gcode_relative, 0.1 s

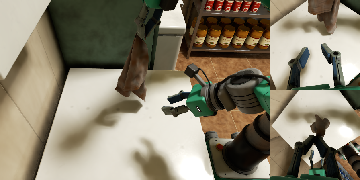R 604 12 1198, 26 0 -96, -79 -58 -21, 4. L 520 115 1026, 62 -33 -71, -47 -88 0, 31. Base. Camera 632 463 1491, -2 -65 -76, -100 -1 3

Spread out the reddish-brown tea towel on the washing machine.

T1 G91 G1 X0.1 Y-0.4 Z1.1 A1.6 B-0.1 C-5.3 S5.5
